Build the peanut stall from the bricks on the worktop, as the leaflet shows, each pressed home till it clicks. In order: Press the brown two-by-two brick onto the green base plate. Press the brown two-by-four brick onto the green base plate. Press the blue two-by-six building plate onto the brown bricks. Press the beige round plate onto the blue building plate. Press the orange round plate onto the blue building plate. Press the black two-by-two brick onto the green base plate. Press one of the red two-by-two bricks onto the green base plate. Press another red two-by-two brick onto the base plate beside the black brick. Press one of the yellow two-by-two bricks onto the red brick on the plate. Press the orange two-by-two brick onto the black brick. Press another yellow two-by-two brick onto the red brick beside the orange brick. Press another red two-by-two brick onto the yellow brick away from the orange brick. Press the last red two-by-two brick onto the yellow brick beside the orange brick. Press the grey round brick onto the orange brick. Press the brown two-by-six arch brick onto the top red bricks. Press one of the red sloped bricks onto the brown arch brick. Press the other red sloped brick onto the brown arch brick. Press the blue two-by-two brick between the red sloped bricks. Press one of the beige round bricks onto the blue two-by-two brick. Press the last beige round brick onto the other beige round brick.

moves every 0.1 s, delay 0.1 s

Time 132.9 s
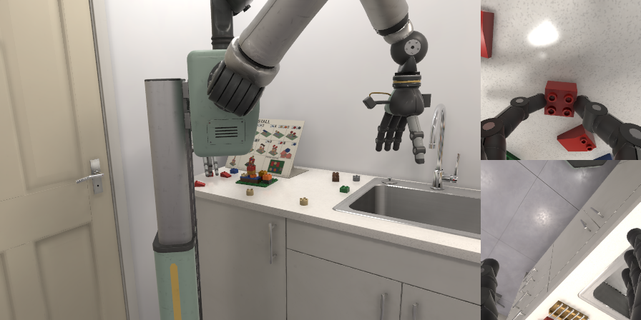C512 R596541460500600500493500600126t500425645i523574647m500574647r477574647e547441409 L459603673501600498481502598025t500521644i523404635m500479646r477402633e516494652

L545478490500515500500t500473488i500506504r500507505
L545479490500516500500i500505503r500507505e546492475
L546480490499516499500i500505503r500507504e543490473
L546482490499516499500i500506503m500540478r500507504e535478472
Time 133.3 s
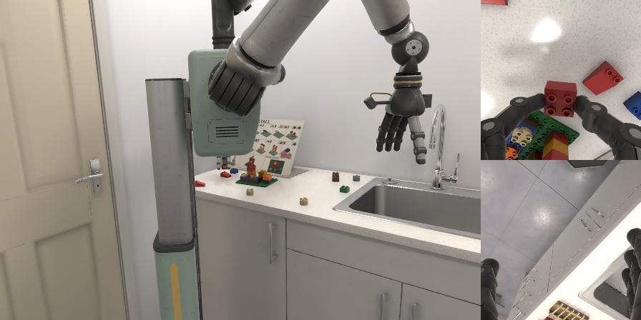C512 R597541459500600500493500600126t500425645i523574647m500574647r477574647e547441409 L479593669500600498504502600025t500521644i523411640m500478646r477410639e535490642

L548483490500516499500e533475469
L548483490500516500500i500505503r500506503e533481466
L549485490500517500500i500505503r500506503
L549489490500517500500
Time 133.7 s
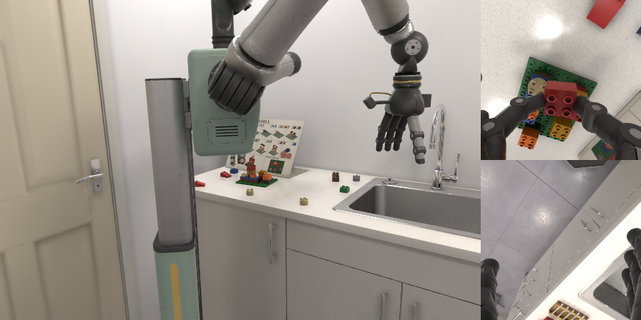C512 R597541459500600500493500600126t500425645i523574647m500574647r477574647e547440409 L500587665499600497528503596025t500521644i523417643m500478646r477417643e550481629

L549498490500517499500i500502501r500504502
L545507490499515499500
L530515493499510499500
L513518497500505500500
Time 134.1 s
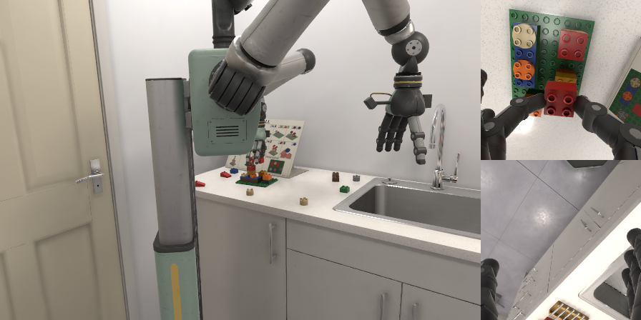C512 R597541459500600500493500600126t500425645i523574647m500574647r477574647e547440409 L520587661499600497549503587025t500521644i523420645m500478646r477422645e561480615

L503513499
L500506500
hold
hold
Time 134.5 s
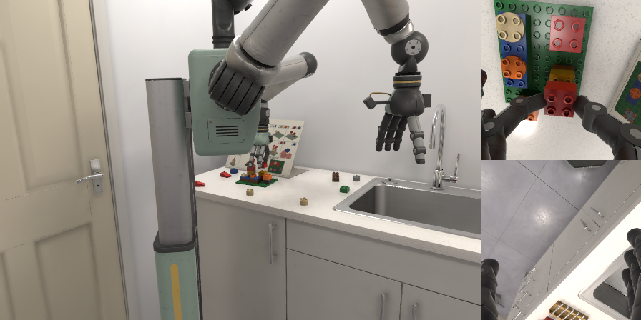C512 R597541459500600500493500600126t500425645i523574647m500574647r477574647e547440408 L522593661499600497552503586025t500521644i523420645m500478646r477422645e563483613

hold
L499505499499500500500
L499511500499501501500
L498510500
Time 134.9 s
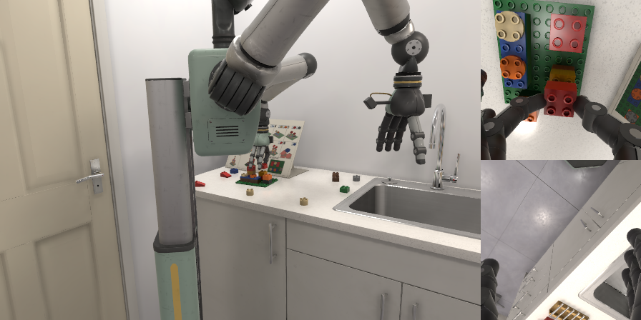C512 R597541459500600500493500600126t500425645i523574647m500574647r477574647e547440408 L522594661499600496552504585025t500521644i523420645m500478646r477422645e563484614

L499505500
L499503499
L499503499
L499504499
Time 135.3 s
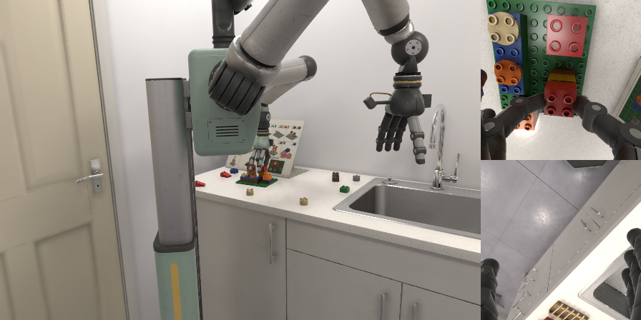C512 R597541459500600500493500600126t500425645i523574647m500574647r477574647e547440408 L522597661498600496552505585025t500521644i523420645m500478646r477422645e563486615

L499507499499500500500
L499509499
L499508499499500501500
hold
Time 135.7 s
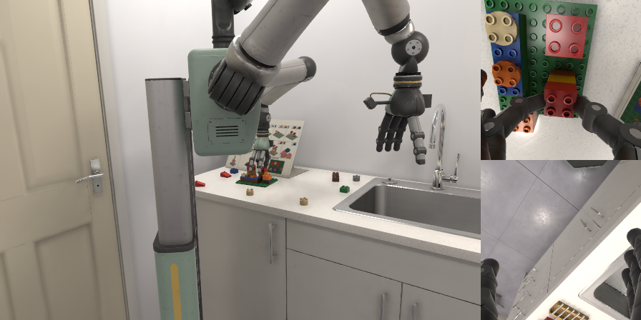C512 R597541459500600500493500600126t500425645i523574647m500574647r477574647e547440408 L522598661498600495552505585024t500521644i523420645m500479645r477422645e562487615

hold
L498504499
L498502499500500499500
L498502499
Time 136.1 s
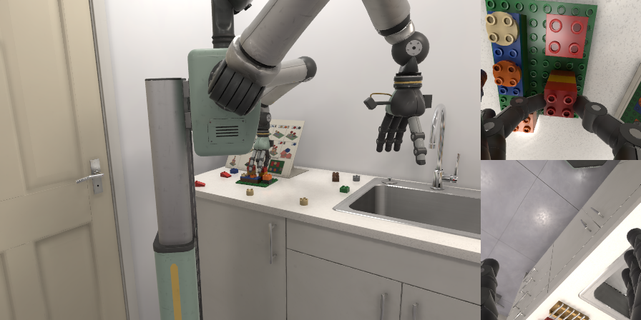C512 R597541459500600500493500600126t500425645i523574647m500574647r477574647e547440408 L522598661497600495552505585024t500521644i523420645m500479646r477422645e563487615

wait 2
L498501499t500479492m500531486
L499500499t500493498m500511497
Lt500500499m500500501
Lt500501500m500499500
L498500499
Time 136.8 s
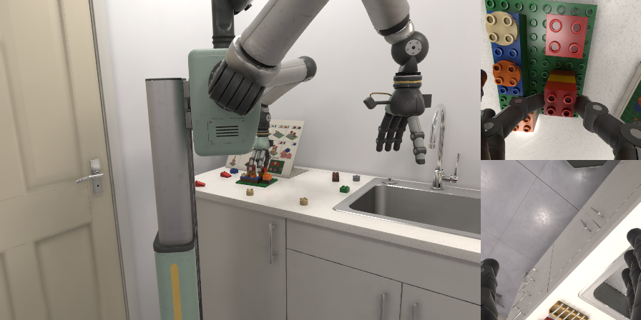C512 R597541459500600500493500600126t500425645i523574647m500574647r477574647e547440408 L522598661498600495552505585028t500522644i523420645m500477646r477422645e563487615

L498498499t500501500m500500499
L499493499t500502500m500498500
L501488499t500508500i500493496m500494500r500492496
L511484498500502500500t500510500i500487492m500491500r500486492
L524482496500504500500i500486492m500494500r500486492
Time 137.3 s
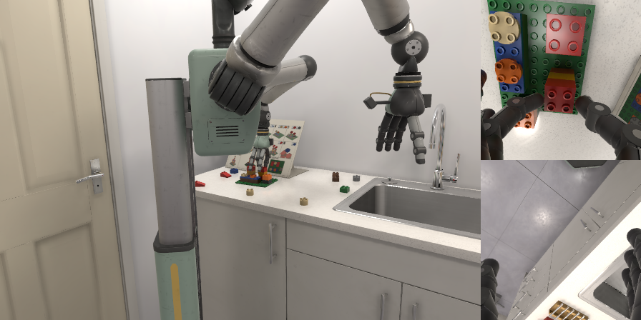C512 R597541459500600500493500600126t500425645i523574647m500574647r477574647e547440408 L522595661498600495552505585034t500525644i523419644m500474646r477421645e563486614

L539483495500506500500i500487491r500487491
L549486493501508500500i500489492r500488491
L553488493501509500500r500491493
L553490493500509500500i500495496r500494495
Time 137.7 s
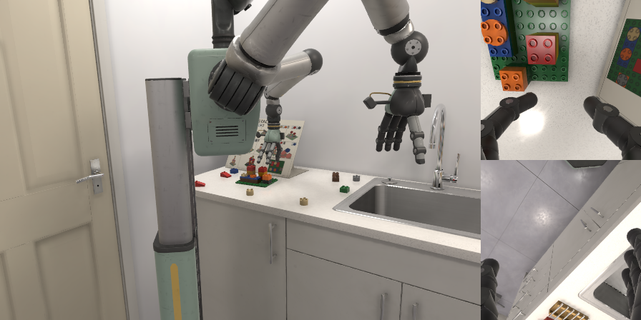C512 R597541459500600500493500600126t500425645i523574647m500574647r477574647e547440409 L538589659497600496559505580047t500533644i523402633m500468646r477404634e567480604

L553491494500509500500
L552492495500509499500
L554492494500510499500e503494485
L553493494501509499500
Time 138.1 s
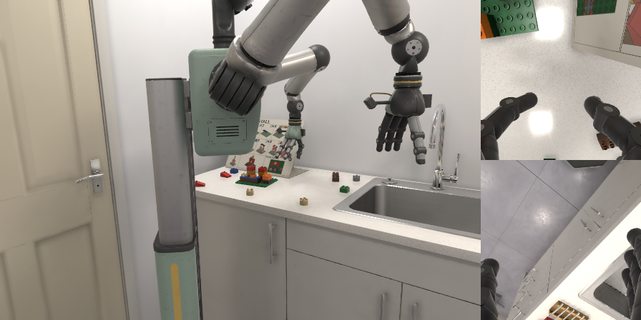C512 R597541459500600500493500600126t500425645i523574647m500574647r477574647e547440408 L562585656497600497570505571048t500534644i523397629m500468646r477398629e571478594

L553493494501509499500
L554493494500509500500
L555493494500509500500
L552493494501509499500
